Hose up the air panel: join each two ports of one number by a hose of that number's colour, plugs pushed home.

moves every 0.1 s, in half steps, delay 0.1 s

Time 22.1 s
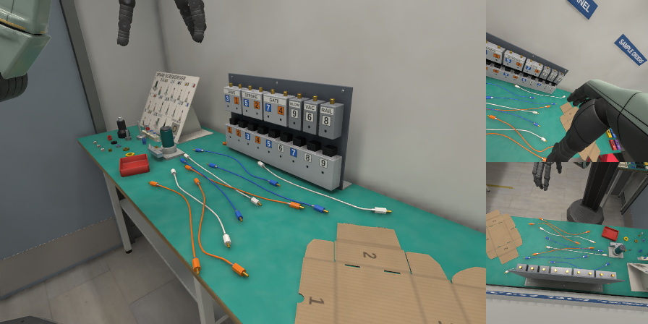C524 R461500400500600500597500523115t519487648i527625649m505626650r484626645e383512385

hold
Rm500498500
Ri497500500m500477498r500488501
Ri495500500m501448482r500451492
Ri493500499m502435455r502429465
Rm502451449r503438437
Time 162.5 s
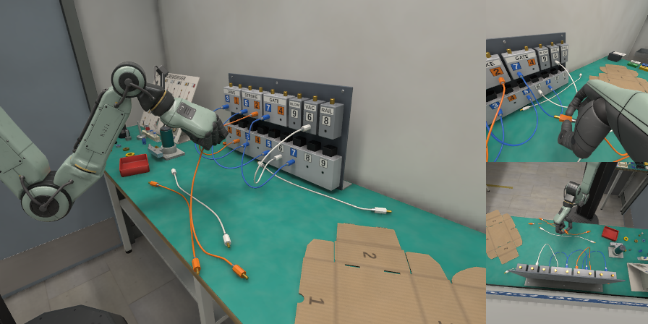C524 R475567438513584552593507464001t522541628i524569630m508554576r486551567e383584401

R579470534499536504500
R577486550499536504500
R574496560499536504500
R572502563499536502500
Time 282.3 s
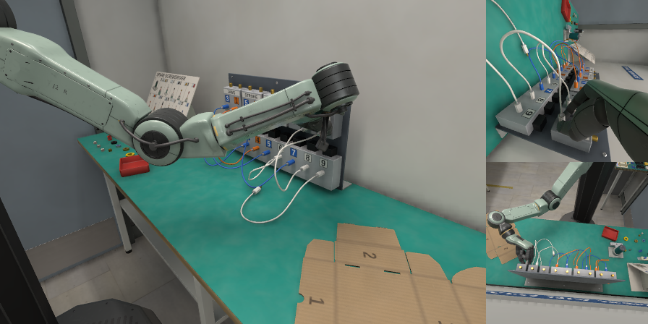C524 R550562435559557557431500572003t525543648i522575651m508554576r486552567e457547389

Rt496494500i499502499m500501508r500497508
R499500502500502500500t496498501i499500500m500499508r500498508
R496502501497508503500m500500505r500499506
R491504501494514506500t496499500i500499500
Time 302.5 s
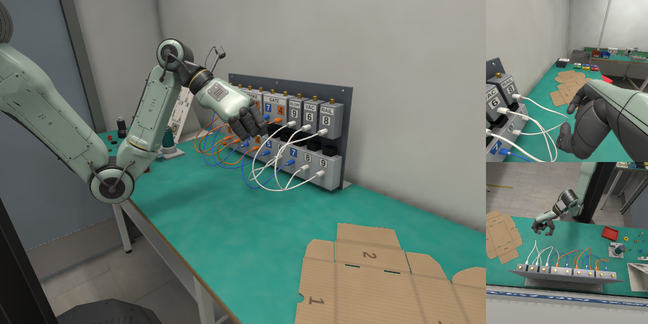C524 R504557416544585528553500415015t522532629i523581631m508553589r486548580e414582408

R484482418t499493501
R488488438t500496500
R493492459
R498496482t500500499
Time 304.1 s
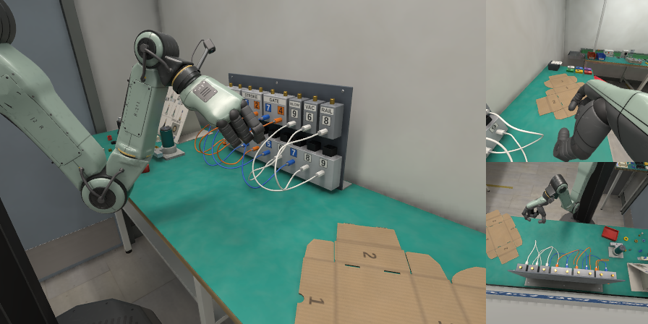C524 R501553399544585527552500415027t522524629i522588631m508553589r486548580e415582402

done
